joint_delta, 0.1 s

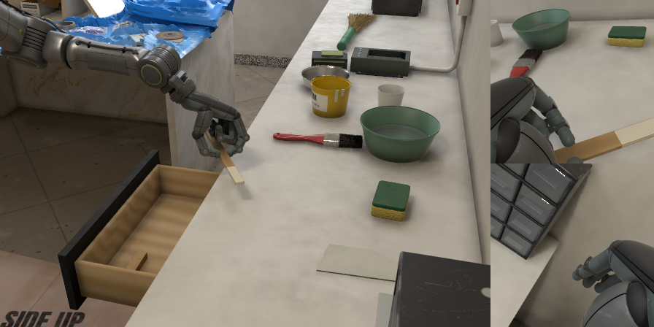R joints 29 49 99 45 -87 15, 687 -496 1124, 0 0 -100, 100 0 0, 114, tips 18 -13 147, 25 124 148, 5 125 149, -15 125 145, -33 123 122. L joints -8 52 101 40 -49 55, 534 564 925, 21 -34 -91, -82 -58 3, 7, tips 21 -37 128, 21 -69 130, 8 -53 74, -12 -51 67, -26 -50 60. Torso joints 888. Camera 879 -454 1526, -24 83 -50, 96 27 -1

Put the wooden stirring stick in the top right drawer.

R500500500499500500500 L435539518647565338493t501490496i502509495m500500500r500500499l501500500
